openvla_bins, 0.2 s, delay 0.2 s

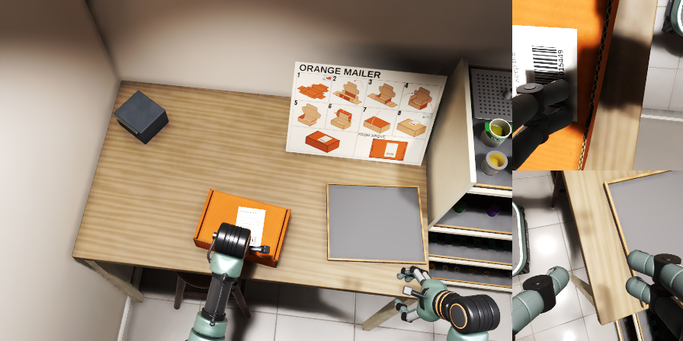R 346 284 1177, -30 4 95, 30 -94 13, 44, tips 0 -31 146, 12 30 146, -12 30 147. L -47 221 1342, 2 27 96, -14 95 -27, 104, tips 0 94 135, 12 -29 146, -12 -27 145. Base. Camera 1398, 0 -42 -91

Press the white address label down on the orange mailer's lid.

128 128 128 128 128 128 89 128 128 128 128 128 128 128 128 128 142 132 131 128 128 128 213 128 128 128 128 128 128 128 128 128 128 128 128
